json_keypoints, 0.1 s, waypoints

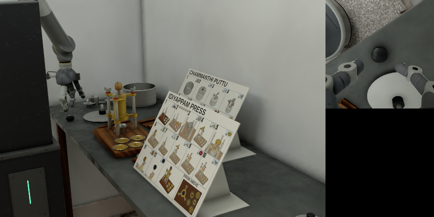R 503 -314 862, 0 0 -100, 82 -57 0, 55, tips 0 -40 175, 30 125 157, 0 38 178, -30 122 159. Base. Camera -1524 175 1437, 86 -42 -29, -44 -90 -3
{"arm": {"points": [502.9, -313.8, 982.2, 472.1, -292.0, 862.3, 533.6, -335.1, 862.2], "thumb": [0.0, -40.2, 175.3], "index": [30.3, 124.9, 156.6], "middle": [0.0, 38.2, 177.9], "ring": [-30.3, 122.1, 159.3]}, "base": [0.0, 0.0, 0.000]}

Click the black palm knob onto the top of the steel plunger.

{"arm": {"points": [503.0, -314.1, 982.5, 471.8, -291.5, 862.8, 533.2, -335.4, 862.3], "thumb": [0.0, -40.4, 175.3], "middle": [0.0, 38.5, 177.8], "ring": [-30.3, 124.7, 156.8]}, "base": [-0.7, 0.0, 0.000]}
